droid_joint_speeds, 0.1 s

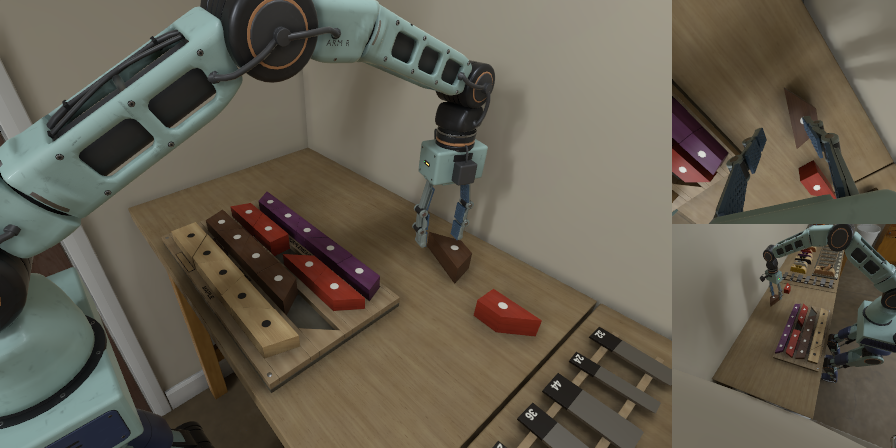R joints 10 56 8 59 -8 67 -71, 667 -73 86, -2 -1 -100, 93 -36 -2, 66. Torso joints 382. Base. Camera 137 -432 537, 50 65 -57, 78 -62 -3

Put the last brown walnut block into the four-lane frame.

[-0.01, 0.45, -0.02, -0.76, 0.00, 0.28, -0.01, 0.52, 0.000, 0.000, 0.000, 0.00]
